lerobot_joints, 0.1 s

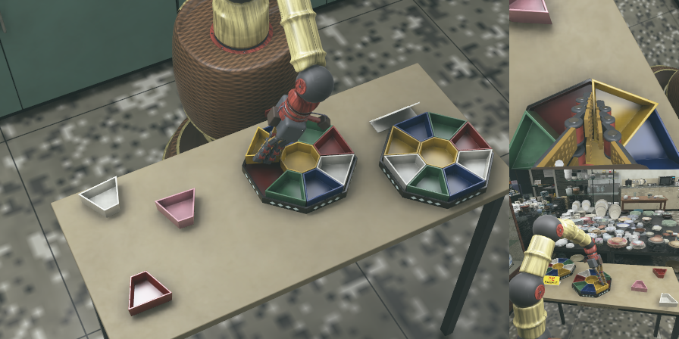R joints 16 10 28 88 -24 65 115, 512 -248 853, -25 -31 -92, -87 49 7, 3. Torso joints 17. Camera 1572 -971 2439, -51 34 -79, 56 83 -1
{"j1.pos": 16.5, "j2.pos": 10.1, "j3.pos": 28.1, "j4.pos": 87.5, "j5.pos": -23.8, "j6.pos": 65.2, "j7.pos": 114.6, "grip.pos": 2, "t1.pos": 17.3}

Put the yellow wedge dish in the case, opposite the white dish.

{"j1.pos": 16.5, "j2.pos": 10.5, "j3.pos": 28.4, "j4.pos": 87.5, "j5.pos": -23.9, "j6.pos": 64.7, "j7.pos": 114.8, "grip.pos": 0, "t1.pos": 17.3}
